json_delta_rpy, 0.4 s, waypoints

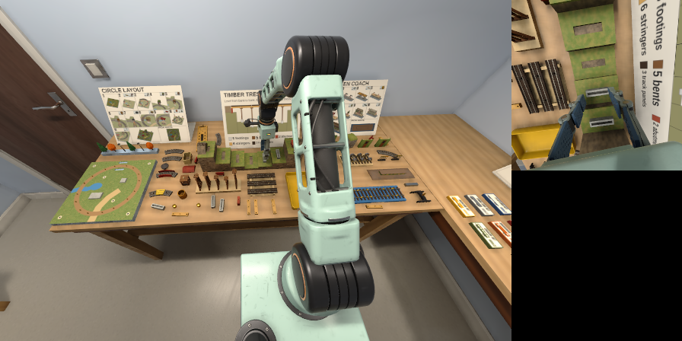R 591 51 79, 1 0 -100, 99 12 1, 53. Base. Camera -5 131 699, 61 -4 -79, -6 -100 0

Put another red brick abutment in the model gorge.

{"arm": {"position": {"x": -26.1, "y": 14.4, "z": 60.8}, "rotation": {"roll": 0.0, "pitch": 0.0, "yaw": 28.5}, "grip": 0.33}, "base": {"forward": 0.0, "left": -0.1, "turn_left": 0.0}}
